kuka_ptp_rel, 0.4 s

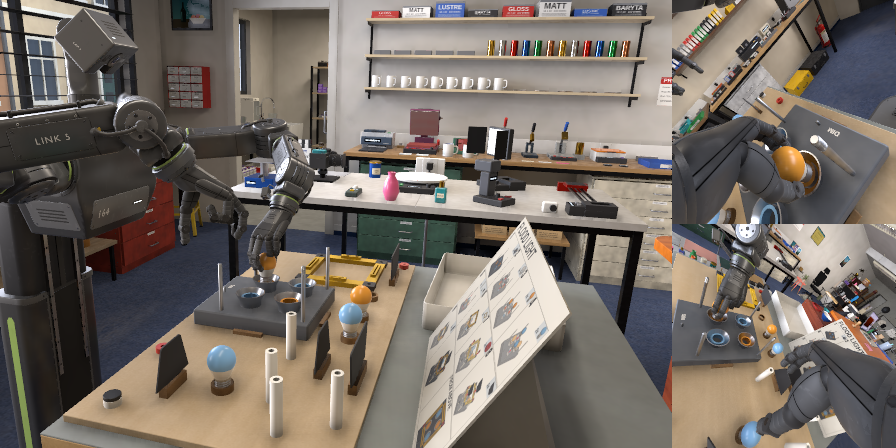R joints 123 72 -108 110 108 -62 -6, 485 -265 250, 0 0 -100, 73 68 0, 68, tips 13 -1 105, 20 80 105, 5 79 105, -8 34 55, -18 33 50. L joints 98 30 -105 96 124 -53 -53, 466 8 109, 0 1 -100, 26 97 2, 41, tips 12 -12 104, 21 -64 105, 5 -65 105, -9 -36 47, -18 -35 43. Torso joints 735. Base. Camera 860 -964 476, -23 94 -26, 97 25 3

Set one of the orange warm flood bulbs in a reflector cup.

R: PTP_REL {A1 -0.13, A2 0.01, A3 -0.07, A4 -0.06, A5 -0.03, A6 0.13, A7 -0.12}
R: GRIP(67.7)
L: PTP_REL {A1 19.15, A2 -6.23, A3 -22.67, A4 12.07, A5 -26.71, A6 24.14, A7 59.75}
L: GRIP(45.4)
L: SET_thumb({thumb_x -0.1, thumb_y 1.5, thumb_z 0.1})
L: SET_index({index_x -0.1, index_y -1.8, index_z -0.2})
L: SET_middle({middle_x 0.0, middle_y -2.5, middle_z 0.1})
SET_torso({t1 0.8})
